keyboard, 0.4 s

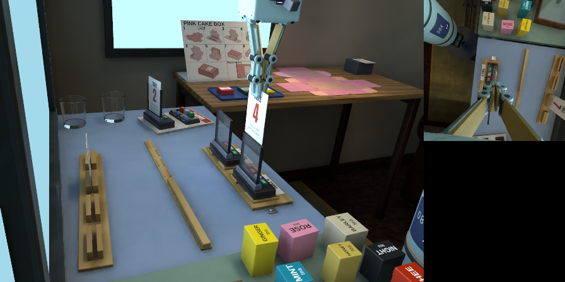R 133 244 879, 0 100 0, -93 0 -37, 0. Base. Camera 1402, 3 41 91, 100 -7 0

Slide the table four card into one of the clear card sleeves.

> a1 f10
